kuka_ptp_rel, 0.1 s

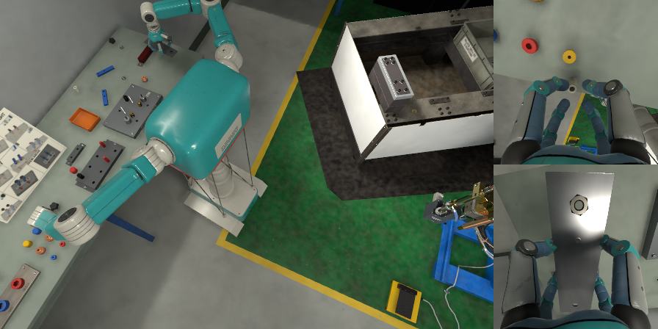R joints 78 64 -69 93 94 -90 2, 496 -300 140, -1 0 -100, 72 70 -1, 53, tips 0 -35 123, 34 0 122, 0 32 122, -31 0 122. L joints 48 116 -84 101 -68 53 -33, 259 642 58, 0 -1 -100, 92 -38 1, 30, tips 0 21 123, 21 0 123, 0 -22 123, -22 0 123. Torso joints 452. Base. Camera -504 458 1298, 21 -33 -92, -85 -52 -1

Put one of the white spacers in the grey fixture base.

R: PTP_REL {A1 0.00, A2 0.03, A3 0.01, A4 0.08, A5 0.00, A6 0.00, A7 0.05}
R: GRIP(37.8)
L: PTP_REL {A1 -0.12, A2 0.06, A3 -0.15, A4 0.02, A5 0.08, A6 -0.25, A7 -0.17}
L: GRIP(29.5)
SET_base({forward 0.3, left 0.0, turn_left 0.02})
